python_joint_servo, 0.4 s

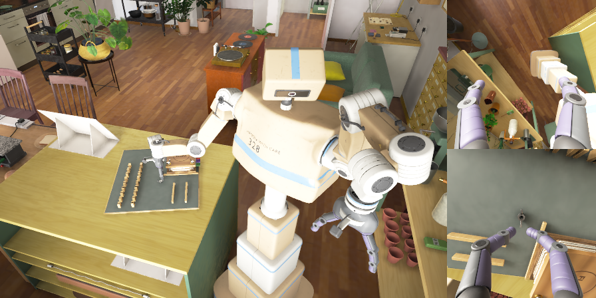R joints 20 18 49 62 59 -86 12, 234 -606 63, 0 0 -100, -52 -85 0, 18, tips 0 -18 146, 0 17 147. L joints 157 2 127 76 85 73 -57, 339 424 615, 0 0 -100, 0 -100 0, 126, tips 0 75 146, 0 -74 147. Torso joints 747. Base. Camera 816 539 1241, -53 -57 -63, -73 68 -1
right.servo_j([0.344, 0.307, 0.849, 1.075, 1.024, -1.494, 0.210])
right.gripper.move(0.018)
right.move_thumb(0.000, -0.018, 0.146)
right.move_index(0.000, 0.017, 0.147)
left.servo_j([2.740, 0.028, 2.211, 1.332, 1.477, 1.266, -0.993])
left.gripper.move(0.126)
left.move_thumb(0.000, 0.075, 0.146)
left.move_index(0.000, -0.074, 0.147)
torso.move(0.747)
base.move(0.000, 0.000, 0.000)

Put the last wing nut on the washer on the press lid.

right.servo_j([0.399, 0.279, 0.998, 0.968, 0.873, -1.324, 0.236])
right.gripper.move(0.017)
right.move_thumb(0.000, -0.017, 0.146)
right.move_index(0.000, 0.016, 0.147)
left.servo_j([2.741, 0.027, 2.210, 1.333, 1.477, 1.266, -0.994])
